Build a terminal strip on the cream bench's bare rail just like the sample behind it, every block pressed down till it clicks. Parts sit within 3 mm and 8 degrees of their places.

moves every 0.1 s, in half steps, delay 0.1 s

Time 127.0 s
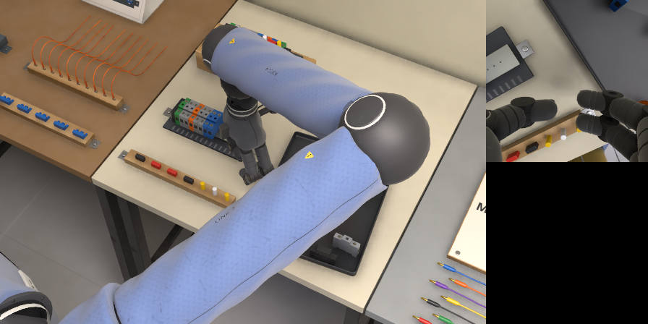C553 R497822484501600499550499413021t500477659i515520660m485522661e542690396

R530496417500462500500e528488418
R529498419500464500500e526494419
R525498432500470500500e521498429
R520500447500476500500e515500443
R512502466498484501500
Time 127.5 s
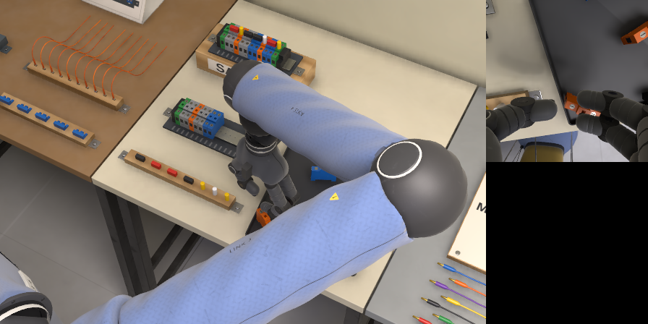C553 R505822464500600501575500433021t500477659i515520660m485522661e548687375

R503506486
R498504497
hold
hold
hold
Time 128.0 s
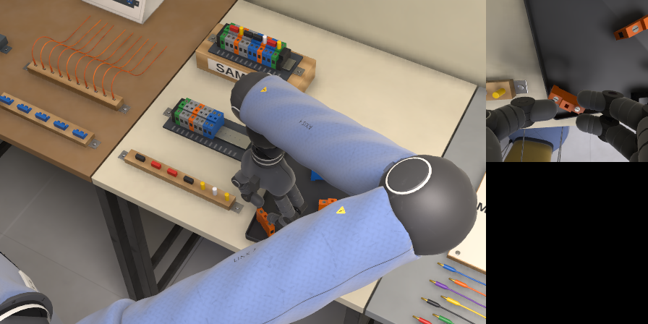C553 R507823459500600500579500439021t500477659i515520660m485522661e550688371

R498504501
R497510502
R496516500
R496518500
R496516500
R497510499
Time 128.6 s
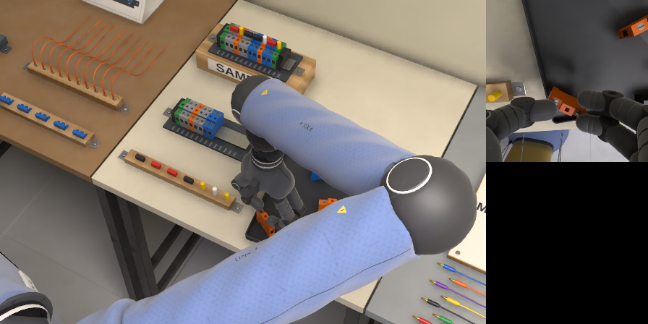C553 R507826459500600500579500439021t500477659i515520660m485522661e550690372

R497504499
R497502499m500499500
hold
Rm500499500
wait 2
Rt500505500i500495500m500495500
hold
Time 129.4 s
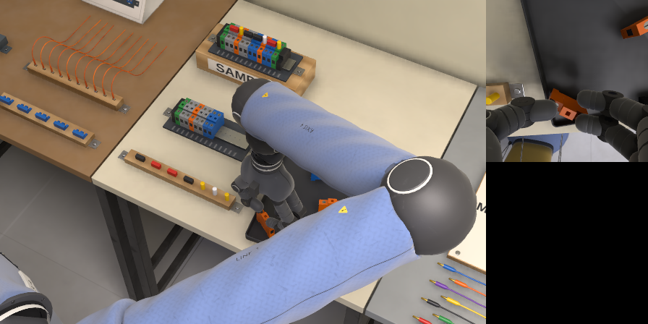C553 R507828459500600500579500439020t500478658i515520660m485521660e551691373

Rm500495500
Rt500503500i500495500m500499500
Rt500503500m500501500
Ri500495500
Rt500498500i500495500
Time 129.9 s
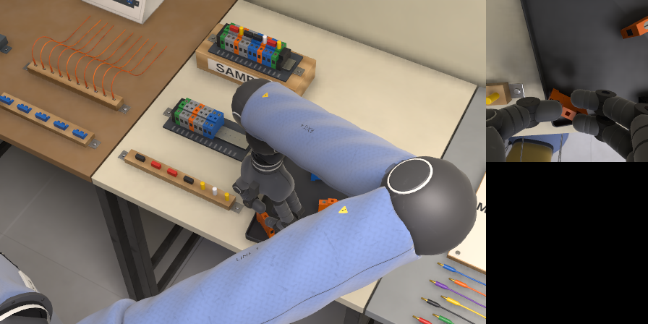C553 R507828459500600500579500439010t500483658i515513660m485518660e551691373

Ri500495500
Rt500500501i500501500
Rt500503500i500500499m500498500
Rt500506498i500498498m500496499
Rm500495498
R497498499t500506498i500497499
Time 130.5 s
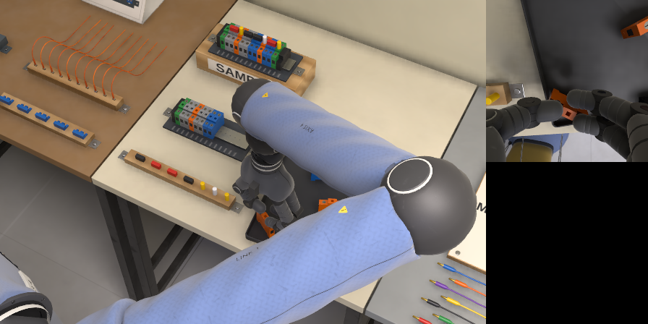C553 R507828459500600500579500439007t500484658i515508659m485518660e551691373

R497494499m500494498
R497486499
R497480499t500506497i500498500m500492497
R498462501
R497440502500502500500e488464482
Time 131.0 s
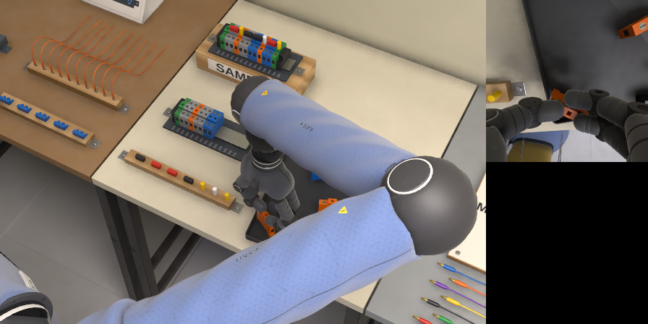C553 R507825459500600500579500439004t500485659i515505658m485519661e550690372

R493430514500508500500
R486436530500514500500
R480456551499524498500
R475478568499532498500
R471494581500536500500
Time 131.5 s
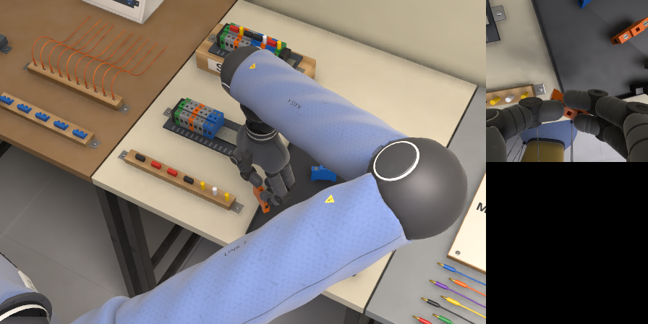C553 R504811467500600500570500429004t500485659i515505658m485519661e546682373

R470498579500538500500e479512575
R470498579500538500500e475510576
R468496580500538500500
R470498579500538500500
R470498579500538500500
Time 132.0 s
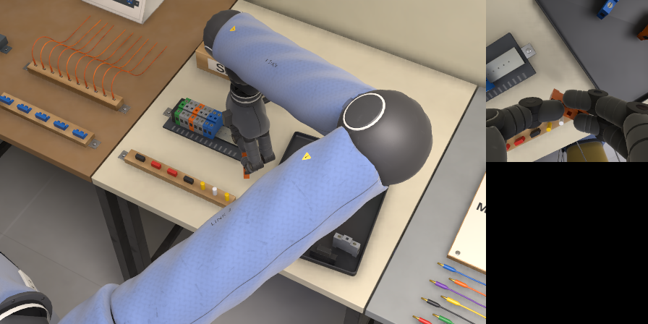C553 R497811488499600499543499409004t500485659i515505658m485519661e540684393

R469498582501538497500
R469498582501538497500
R468504580502538499500
R470516579500538500500e469532570
R472534571500536500500e470542572
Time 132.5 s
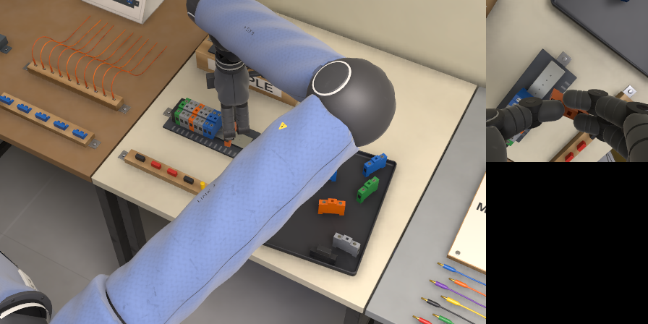C553 R490812509499600498509498400004t500485659i515505658m485519661e532689413

R476550563501530497500e476548563
R483550544502520499500e487546546
R490534521502510499500
R496516505
hold
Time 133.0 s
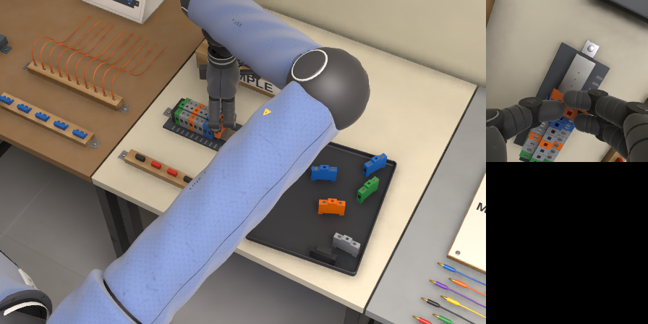C553 R486823520499600497489497401004t500485659i515505658m485519661e526698427

R497498499502500499500
Ri500499500m500491496
hold
R497500502
R493502507
R491506508497500499500
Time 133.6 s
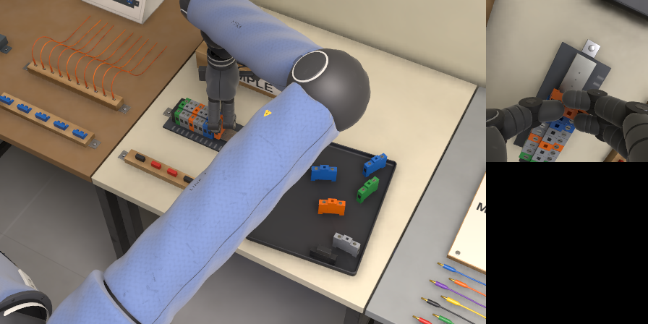C553 R486823521499600498489498401004t500485659i515504658m485519661e526699427

R492508505
R494510502
R496510500
R497512499
R498514501
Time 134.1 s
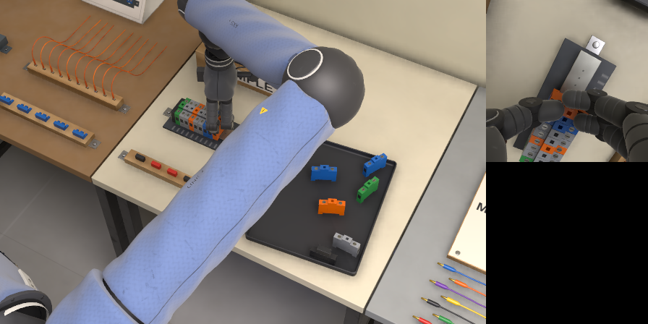C553 R484826522499600497489497401004t500485659i515504658m485519661e525701429

R497514499
R497518499
R497518499
hold
R497512499
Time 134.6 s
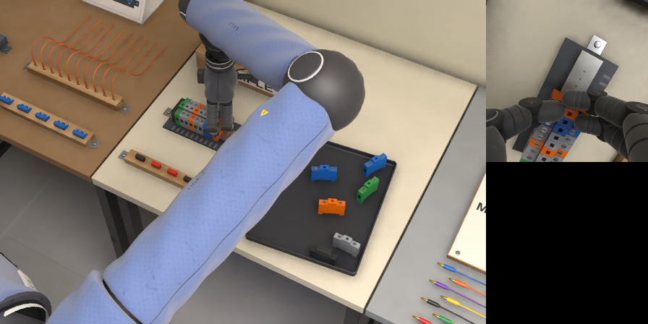C553 R485827522499600497489497401004t500486657i515504658m485520660e525702430

R497504499
R497498499
R497492499
R497490499
Rt500506497m500491497
R496492500
